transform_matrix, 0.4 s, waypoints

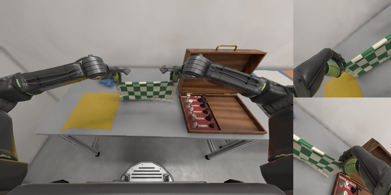R 531 -150 172, 16 0 -99, 99 0 16, 0, tips 16 43 123, 23 54 124, 6 54 124, -10 43 56, -22 42 51. L 530 160 168, 16 0 -99, -99 1 -16, 0, tips 16 -43 122, 23 -55 125, 5 -53 123, -10 -43 56, -22 -42 51. Base. Head 0 49. Camera 101 0 530, 66 0 -75, 0 -100 0
right matrix: 0.003 0.986 0.165 0.531 1.000 -0.003 0.001 -0.150 0.001 0.165 -0.986 0.172; gripper: 0.000; thumb: 0.016 0.043 0.123; index: 0.023 0.054 0.124; middle: 0.006 0.054 0.124; ring: -0.010 0.043 0.056; little: -0.022 0.042 0.051
left matrix: -0.010 -0.987 0.159 0.530 -1.000 0.011 0.004 0.160 -0.006 -0.159 -0.987 0.168; gripper: 0.000; thumb: 0.016 -0.043 0.122; index: 0.023 -0.055 0.125; middle: 0.005 -0.053 0.123; ring: -0.010 -0.043 0.056; little: -0.022 -0.042 0.051
base: 0.000 0.000 0.000
head: -0.001 0.851

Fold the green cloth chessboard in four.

right matrix: 0.007 0.982 0.187 0.503 1.000 -0.007 0.000 -0.150 0.001 0.187 -0.982 0.153; thumb: 0.017 0.058 0.116; index: 0.022 0.047 0.121; middle: 0.005 0.047 0.120
left matrix: -0.009 -0.983 0.181 0.502 -1.000 0.010 0.003 0.161 -0.005 -0.181 -0.983 0.150; thumb: 0.018 -0.057 0.116; index: 0.022 -0.047 0.122; middle: 0.005 -0.047 0.120; ring: -0.011 -0.043 0.056; little: -0.021 -0.041 0.051
head: 0.003 0.850
